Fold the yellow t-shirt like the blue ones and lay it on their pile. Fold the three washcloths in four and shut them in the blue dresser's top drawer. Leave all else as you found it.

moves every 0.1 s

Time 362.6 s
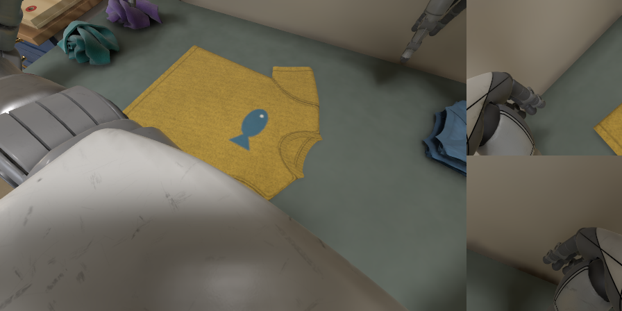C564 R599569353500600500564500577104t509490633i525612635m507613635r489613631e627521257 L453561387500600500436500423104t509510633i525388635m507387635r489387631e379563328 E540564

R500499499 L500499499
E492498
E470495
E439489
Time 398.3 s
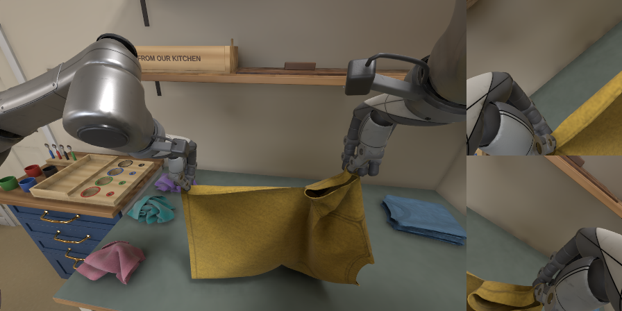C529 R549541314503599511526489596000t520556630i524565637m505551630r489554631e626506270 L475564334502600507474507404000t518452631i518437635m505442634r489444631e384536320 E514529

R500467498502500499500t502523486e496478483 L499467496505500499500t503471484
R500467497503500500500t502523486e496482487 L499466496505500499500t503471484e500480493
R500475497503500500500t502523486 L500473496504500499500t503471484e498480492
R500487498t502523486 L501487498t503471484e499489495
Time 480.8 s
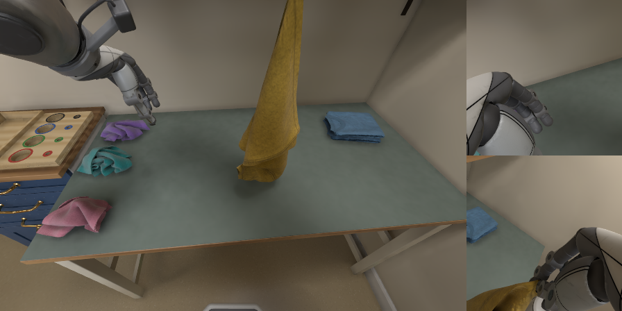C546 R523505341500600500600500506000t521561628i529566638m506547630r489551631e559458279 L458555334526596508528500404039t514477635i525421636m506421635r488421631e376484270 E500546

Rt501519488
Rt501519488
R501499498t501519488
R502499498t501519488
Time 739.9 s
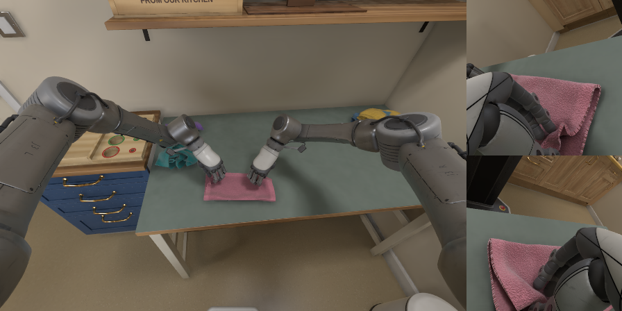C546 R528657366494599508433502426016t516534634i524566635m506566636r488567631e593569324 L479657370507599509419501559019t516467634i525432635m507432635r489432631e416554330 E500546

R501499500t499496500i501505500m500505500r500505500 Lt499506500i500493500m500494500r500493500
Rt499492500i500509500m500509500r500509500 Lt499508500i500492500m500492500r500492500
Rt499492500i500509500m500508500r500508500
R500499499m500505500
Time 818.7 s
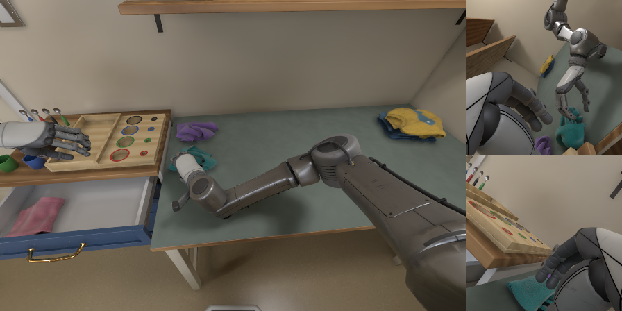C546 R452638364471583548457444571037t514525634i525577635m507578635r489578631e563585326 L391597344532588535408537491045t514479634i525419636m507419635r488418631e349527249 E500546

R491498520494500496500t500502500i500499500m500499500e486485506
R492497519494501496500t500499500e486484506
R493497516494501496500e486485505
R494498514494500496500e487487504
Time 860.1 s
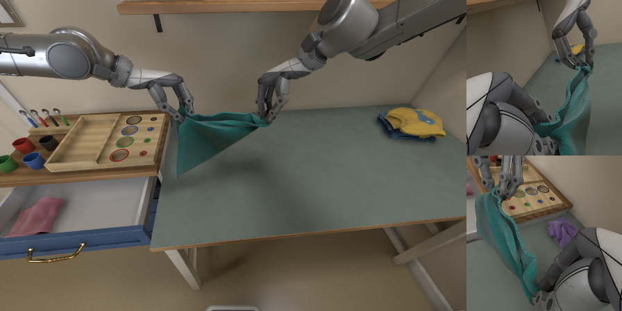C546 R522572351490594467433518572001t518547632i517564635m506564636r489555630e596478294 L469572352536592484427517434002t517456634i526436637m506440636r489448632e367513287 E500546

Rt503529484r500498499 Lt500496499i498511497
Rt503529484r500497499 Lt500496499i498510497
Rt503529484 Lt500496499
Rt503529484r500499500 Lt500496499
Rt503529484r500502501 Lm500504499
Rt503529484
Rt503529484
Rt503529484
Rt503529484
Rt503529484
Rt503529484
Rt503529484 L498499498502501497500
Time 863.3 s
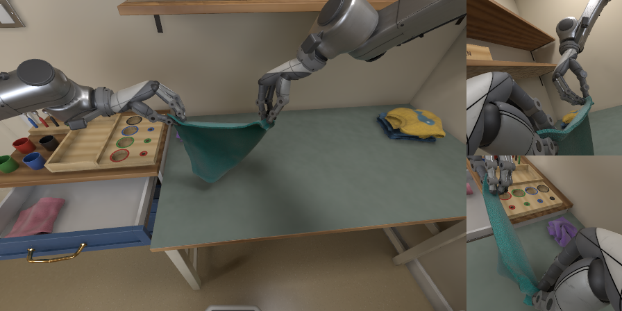C546 R523573351490594467433518572001t518547632i517564635m506563635r489554630e597479294 L465573352571570503437565458000t517457635i526441636m506442636r489449632e354548278 E500546

Rt503529484
Rt503529484
Rt503529484
Rt503529484 L501499498
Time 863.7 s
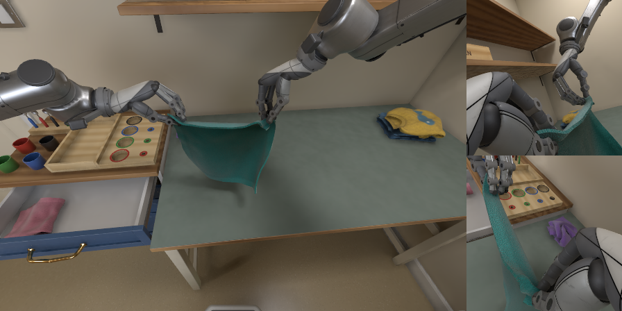C546 R523573351490594467433518572001t518547632i517564635m506563635r489554630e597479294 L465573352571570503437565458000t517457635i526441636m506442636r489449632e354548278 E500546

Rt503529484 L502499498
Rt503529484
Rt503529484
Rt503529484
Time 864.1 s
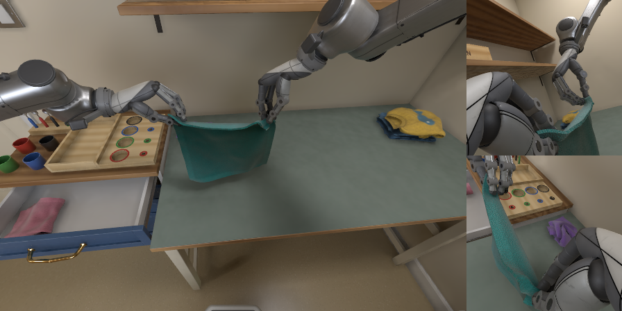C546 R523573351490594467433518572001t518547632i517564635m506563635r489554630e597479294 L466573351571570503437565458000t517457635i526441636m506442636r489449632e354548278 E500546

Rt503529484
Rt503529484
Rt503529484
Rt503529484
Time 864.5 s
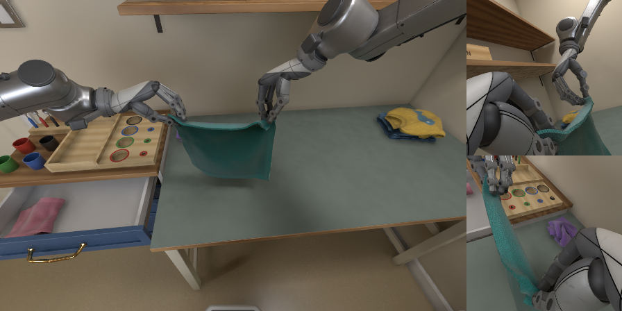C546 R523573351490594467433518572001t518547632i517564635m506563635r489554630e597479294 L466573351571570503437565458000t517457635i526441636m506442636r489449632e354548278 E500546

Rt503529484
Rt503529484
Rt503529484
Rt503529484
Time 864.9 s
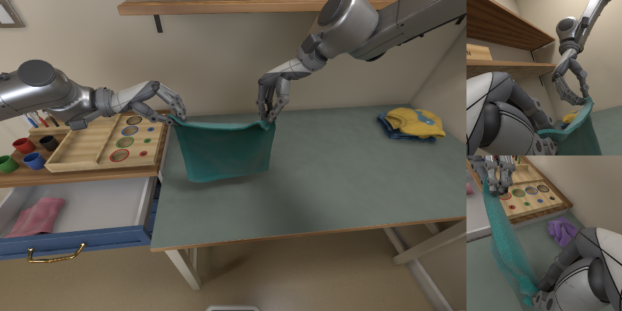C546 R523573351490594467433518572001t518547632i517564635m506563635r489554630e597479294 L466573351571570503437565458000t517457635i526441636m506442636r489449632e354548278 E500546

Rt503529484
Rt503529484
Rt503529484
Rt503529484
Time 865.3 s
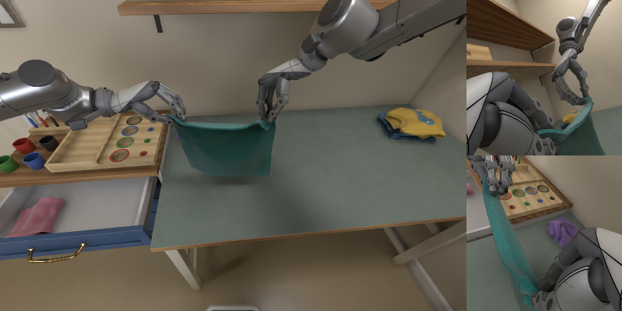C546 R523573351490594467433518572001t518547632i517564635m506563635r489554630e597479294 L466573351571570503437565458000t517457635i526441636m506442636r489449632e354548278 E500546

Rt503529484
Rt503529484
Rt503529484
Rt503529484
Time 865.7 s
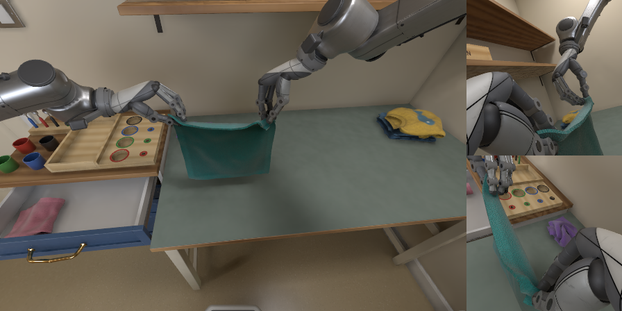C546 R523573351490594467433518572001t518547632i517564635m506563635r489554630e597479294 L466573351571570503437565458000t517457635i526441636m506442636r489449632e354548278 E500546

Rt503529484
Rt503529484
Rt503529484
Rt503529484
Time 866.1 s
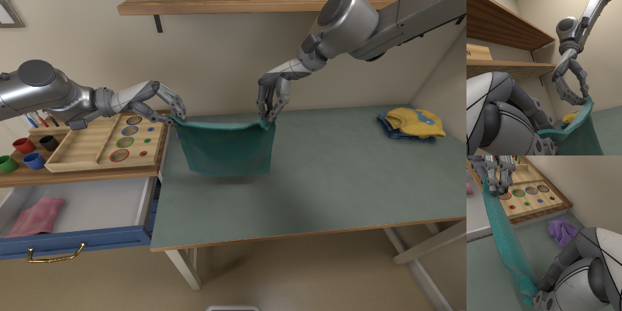C546 R523573351490594467433518572001t518547632i517564635m506563635r489554630e597479294 L466573351571570503437565458000t517457635i526441636m506442636r489449632e354548278 E500546

Rt503529484
Rt503529484
Rt503529484
Rt503529484
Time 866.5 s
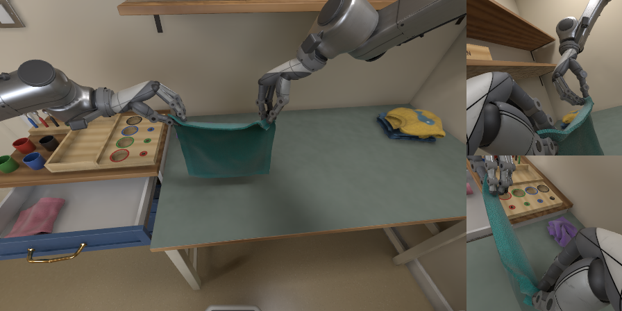C546 R523573351490594467433518572001t518547632i517564635m506563635r489554630e597479294 L466573351571570503437565458000t517457635i526441636m506442636r489449632e354548278 E500546

Rt503529484
Rt503529484
Rt503529484
Rt503529484 Lt501488496i498509497m500504498
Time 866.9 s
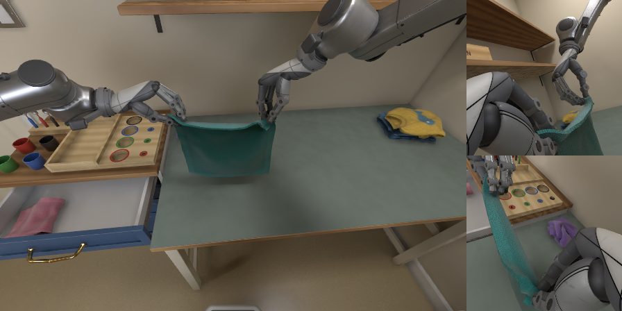C546 R523573351490594467433518572001t518547632i517564635m506563635r489554630e597479294 L466573351571570503437565458000t517457635i526441636m506442636r489449632e354548278 E500546

Rt503529484 Lt503476490i497516494m500508496
Rt503529484 Lt505464481i495523489m499512493
Rt503529484 Lt505462479i494523488m499513493
Rt503529484 Lt505463480i494523489
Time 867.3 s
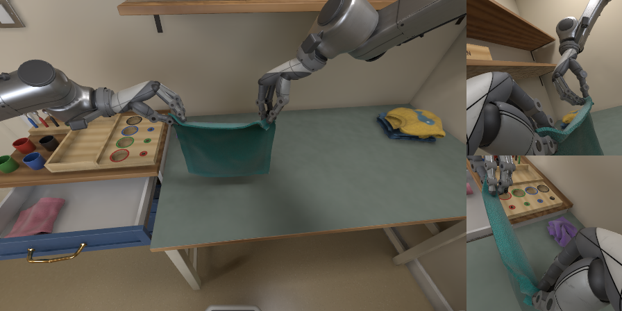C546 R523572351490594467433518572001t518547632i517564635m506563635r489554630e597479294 L466573351571570503437565458000t518455634i526442636m506444635r489449632e354548278 E500546

Rt503529484 Lt505463480
Rt503529484 Lt505464480
Rt503529484 Lt505463480
Rt503529484 L501499498500500501500t505463479
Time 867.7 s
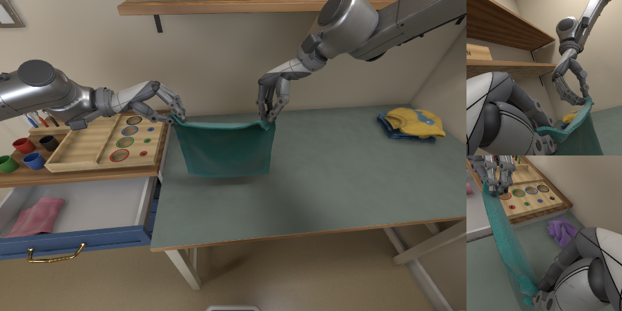C546 R523573351490594467433518572001t518547632i517564635m506563635r489554630e597479294 L466573351571570503437565458000t518455634i525442636m506444635r489449632e354548278 E500546

R503500497t503529484 L503499497498499503500t505463479
R504501495499500500500t503529484 L504499496496499505500t505463479e503488505
R504501495t503529484 L505499495495498506500t505463479e503486504
R504501495t503529484 L505500495495498507500t505463479
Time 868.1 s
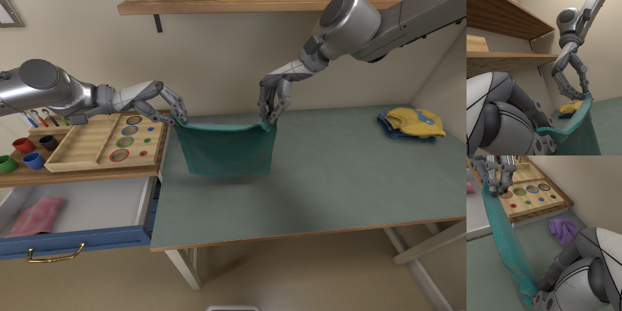C546 R524573350490594466433519572001t518547632i517564635m506563635r489554630e597478294 L467573350566575499434558452000t518455634i525442636m506444635r489449632e355543279 E500546

R504500495t503529484 L505500495495498507500t505463479
R504501495499500500500t503529484 L504499495495498506500t505463479
R504501495t503529484 L504499495496498506500t505463479
R503501495499500500500t503529484 L504500496496498506500t505463479
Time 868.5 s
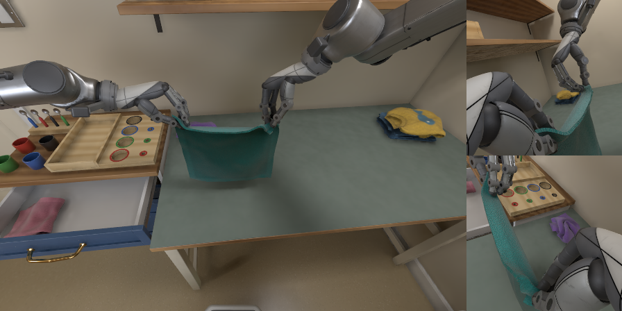C546 R525574348490593465433519571001t518547632i517564635m506563635r489554630e598479293 L468574348559581495430548447000t518455634i525442636m506444635r489449632e356534280 E500546

R503501495t503529484 L505500496495498506500t505463479
R504501495499500500500t503529484e506506502 L505500495495498507500t505463479
R504501495t503529484e506506502 L505500495495498507500t505463479
R504501496t503529484 L505500495495498506500t505463479
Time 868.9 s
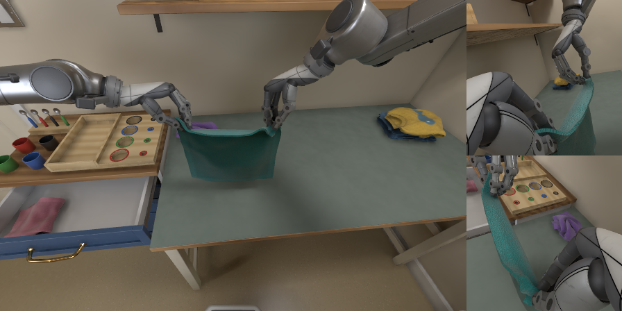C546 R526574347490593464433520571001t518547632i517564635m506563635r489554630e600480292 L469574347552585491428538442000t518455634i525442636m506444635r489449632e359527281 E500546

R504501495t503529484 L505500495495498506500t505463479
R503501495499500500500t503529484 L504500495496498506500t505463479
R503501495t503529484 L504500495496499506500t505463479
R504501495499500500500t503529484 L504500496495499506500t505463479
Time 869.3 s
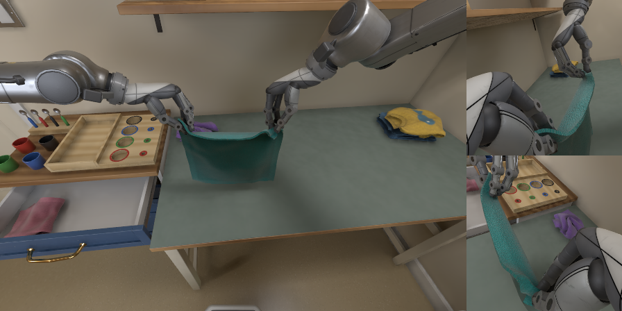C546 R527575345490592463433521571001t518547632i517564635m506563635r489554630e602480292 L471575345545588486427528438000t518455634i525442636m506444635r489449632e361522283 E500546

R504501495t503529484 L504501496495498507500t505463479e508489508
R504501495t503529484 L505500496495498507500t505463479
R504501495499500500500t503529484 L505500495495498506500t505463479
R503500496t503529484e505505502 L504500496496498505500t505463479
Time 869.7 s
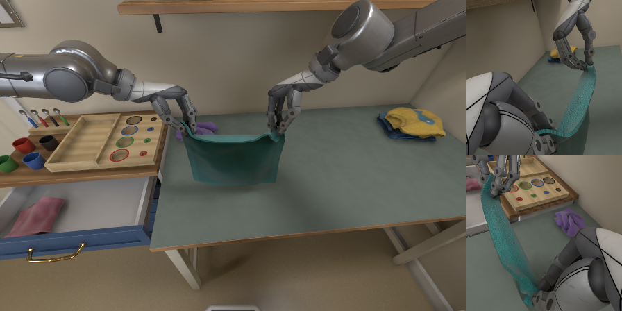C546 R528576343490592462433522571001t518547632i517564635m506563635r489554630e603480291 L472576343537591480427515434000t518455634i525442636m506444635r489449632e364518286 E500546

Rt503529484e504505503 L502500497t505463479
Rt503529484 Lt505463479
Rt503529484 L500499498500500501500t505463479
Rt503529484 Lt505463479
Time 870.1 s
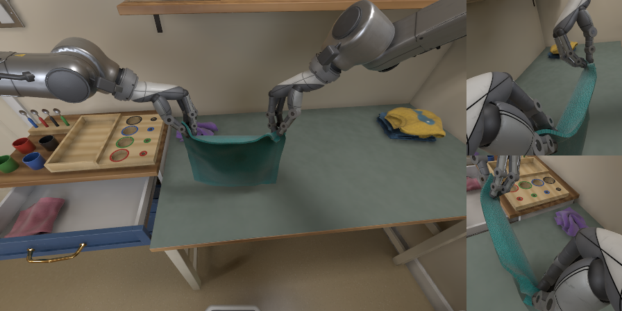C546 R528576343490592462433522571001t518547632i517564635m506563635r489554630e604481291 L473576343535591479427513433000t518455634i525442636m506444635r489449632e365517287 E500546

Rt503529484 Lt505463479
Rt503529484 Lt505463479
Rt503529484 Lt505463479
Rt503529484 Lt505463479
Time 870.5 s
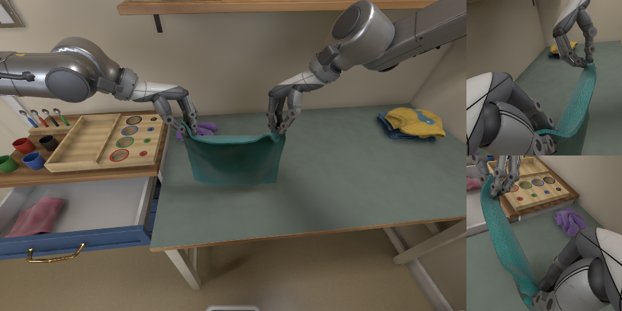C546 R528576343490592462433522571001t518547632i517564635m506563635r489554630e604481291 L473576343535591479427513433000t518455634i525442636m506444635r489449632e365517287 E500546

Rt503529484 Lt505463479
Rt503529484 Lt505463479
Rt503529484 Lt505463479
Rt503529484 Lt505463479
Rt503529484 Lt505463479
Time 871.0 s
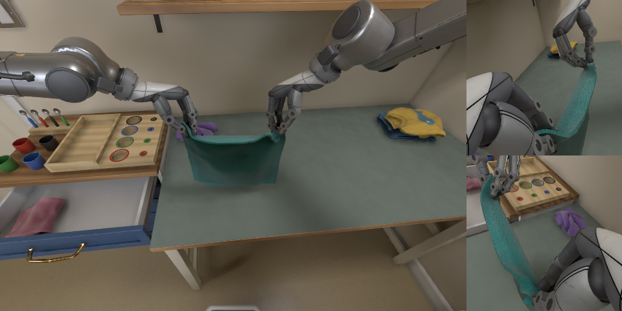C546 R528576343490592462433522571001t518547632i517564635m506563635r489554630e604481291 L473576343535591479427513433000t518455634i525442636m506444635r489449632e365517287 E500546

Rt503529484 Lt505463479
Rt503529484 Lt505463479
Rt503529484 Lt505463479
R501504497t503529484 L500504498t505463479
R501513496t503529484 L500512497t505463479
R501518496t503529484 L501518496t505463479
R500519496t503529484 L501519497t505463479
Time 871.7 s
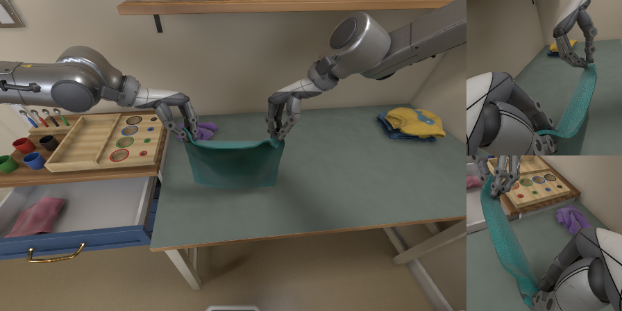C546 R529581342490592462433522571001t518547632i517564635m506563635r489554630e604483293 L473580342535591479427513433000t518455634i525442636m506444635r489449632e365519288 E500546

R500518497t503529484 L500518498t505463479
R501516498t503529484 L500516498t505463479
R501513500t503529484 L500514499t505463479
R501512503501500500500t503529484 L500512502501500500500t505463479
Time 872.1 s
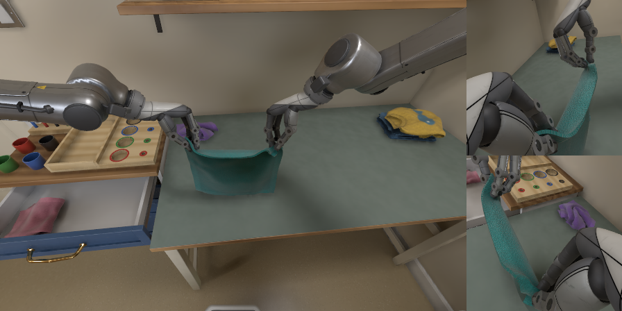C546 R528588342490592462433522571001t518547632i517564635m506563635r489554630e604487297 L473588342535591479427513433000t518455634i525442636m506444635r489449632e365523289 E500546

R501511507t503529484 L500511507t505463479e504505508
R501509512501500500500t503529484 L500510513501500500500t505463479e507503511
R500509516t503529484 L500509517t505463479
R500509518501500500500t503529484 L501508518501500500500t505463479
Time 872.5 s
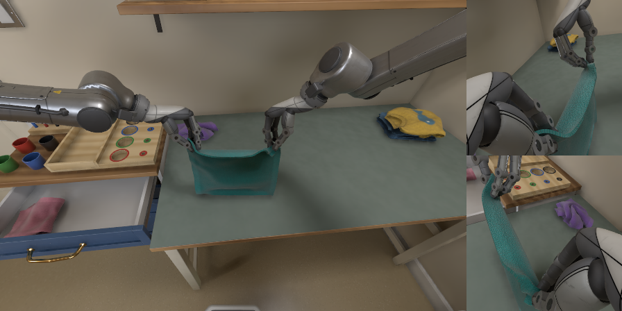C546 R528592347490592463433521571001t518547632i517564635m506563635r489554630e603491301 L473592347535591480427514434000t518455634i525442636m506444635r489449632e366524293 E500546

R501509518t503529484 L501509517501500500500t505463479
R501508516502500500500t503529484 L500508516502500500500t505463479
R500508514t503529484 L500508515t505463479
R500509514502500500500t503529484 L500509514502499501500t505463479
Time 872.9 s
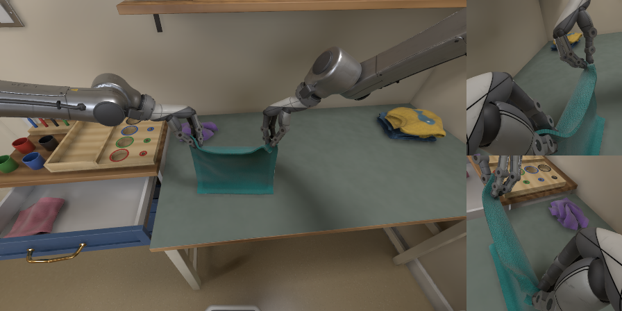C546 R528596355490593464433520571001t518547632i517564635m506563635r489554630e602495305 L473596355536592481426515434000t518455634i525442636m506444635r489449632e369528297 E500546

R501509514t503529484 L500509513t505463479
R501509514502500501500t503529484 L500509514502500500500t505463479
R500509514t503529484 L500509514t505463479
R500509514502500500500t503529484 L500509514502500500500t505463479
